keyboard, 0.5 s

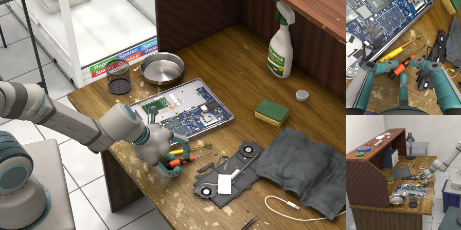R -24 1336 1116, 53 83 19, 69 -28 -67, 35, tips 0 -26 177, 24 14 179, -24 15 179. Camera 1361, -2 71 70, 100 3 0

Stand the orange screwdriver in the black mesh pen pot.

> f2 x14 thumb 0 10 0 index -8 -4 0 middle 8 -4 0
